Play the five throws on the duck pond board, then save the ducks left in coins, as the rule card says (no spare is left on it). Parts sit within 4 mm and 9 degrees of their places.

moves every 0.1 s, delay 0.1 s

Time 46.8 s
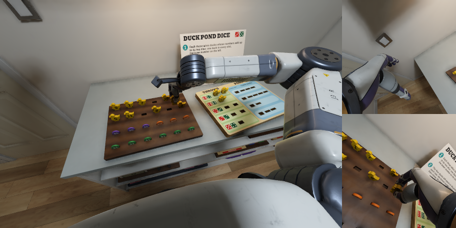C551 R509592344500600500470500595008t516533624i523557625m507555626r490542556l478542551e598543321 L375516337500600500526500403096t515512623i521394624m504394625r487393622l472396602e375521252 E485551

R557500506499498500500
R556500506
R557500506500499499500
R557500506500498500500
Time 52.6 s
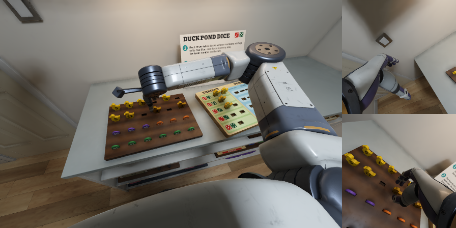C551 R475596337500600499469501595035t515521624i523572625m506572625r490540566l478539560e565543331 L375516337500600500526500403096t515512623i521394624m504394625r487393622l472396602e375521251 E485551

R444500491500502500500
R445500492e443499493
R446501492501501501500
R451503493501501501500
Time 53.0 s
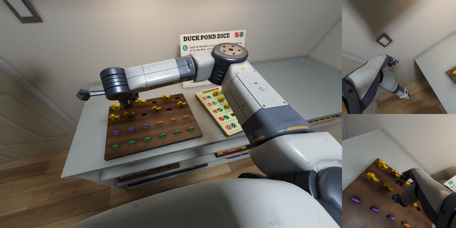C551 R452596333501600499471501596035t515521624i523572625m506572625r490540566l478539560e541544330 L375516337500600500526500403096t515512623i521394624m504394625r487393622l472396602e375521252 E485551

R461506494
R472508496500502501500
R484508498
R493506500
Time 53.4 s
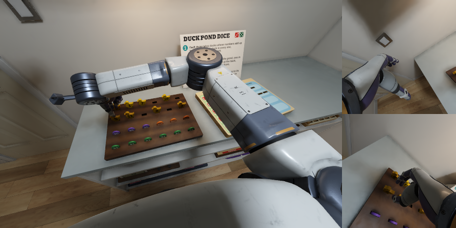C551 R436598330500600499472501596035t515521624i523572625m506572625r490540566l478539560e524546326 L375516337500600500526500403096t515512623i521394624m504394625r487393622l472396602e375521252 E485551

R499503501501501500500
hold
hold
hold
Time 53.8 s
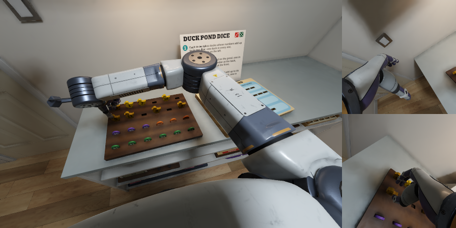C551 R434600330500600500474500597035t515521624i523572625m506572625r490540566l478539560e522547325 L375516337500600500526500403096t515512623i521394624m504394625r487393622l472396602e375521252 E485551

R500509500t500505500i500495500m500496500
R500518500e500520501
R500523500t500505500m500496500e500524500
R500522500t500504500i500495500m500496500
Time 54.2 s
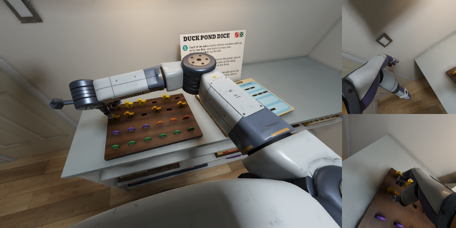C551 R434603330500600500474500597029t515525624i523568625m506569625r490540566l478539560e522549325 L375516337500600500526500403096t515512623i521394624m504394625r487393622l472396602e375521252 E485551

R500515500t500504500i500495500m500496500
R500510499t500504500i500495500m500496500e500513499
R500504500t500504500i500495500m500496500
Rt500504500i500495500m500496500
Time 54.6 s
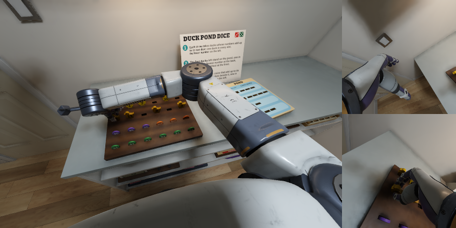C551 R434610330500600500474500597019t515529624i523563625m506565625r490540566l478539560e522556325 L375516337500600500526500403096t515512623i521394624m504394625r487393622l472396602e375521252 E485551

Rt500504500i500495500m500496500
Rt500504500i500495500m500496500
Rt500504500i500494500m500496500
Rt500499500i500499500m500496500
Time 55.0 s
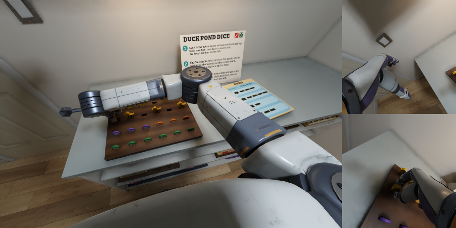C551 R434611330500600500474500597011t515533625i523558626m506560625r490540566l478539560e522558325 L375517337500600500526500403096t515512623i521394624m504394625r487393622l472396602e375522251 E485551

Rt500502499i500497499m501500500
Rt500507498i499496498m500499499r500500499l501500499
Rt501512497i499494498m500498499r500500497l501500497
Ri499495498m500497498
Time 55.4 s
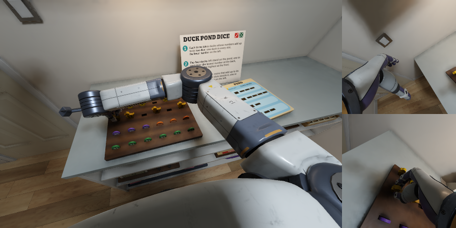C551 R434611330500600500474500597010t515533625i524556626m506559625r490540566l479539560e522558325 L375517337500600500526500403096t515512623i521394624m504394625r487393622l472396602e375522251 E485551

Rr500500497
R500499500i499494498m500496498r500500497l500500498
R500495500l500500498
R500489500r500500497l501500498
